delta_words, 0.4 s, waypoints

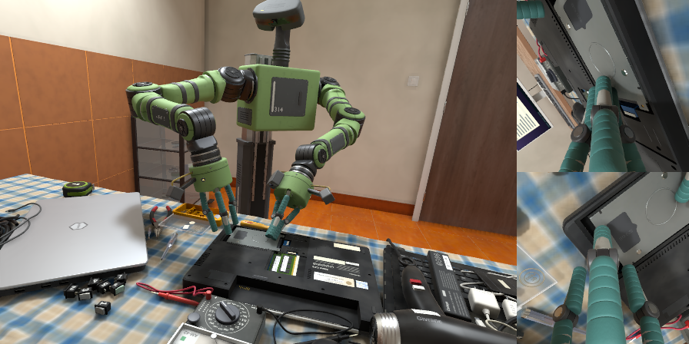R -57 294 592, 30 95 -7, 93 -31 -22, 44. L 48 299 571, -42 63 -66, 16 76 63, 2. Camera 340, 2 27 96, 100 -6 0

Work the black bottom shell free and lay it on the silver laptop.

R right 1 down 14 tipaway 0 close 1 L right 1 down 2 tipaway 0 close 2
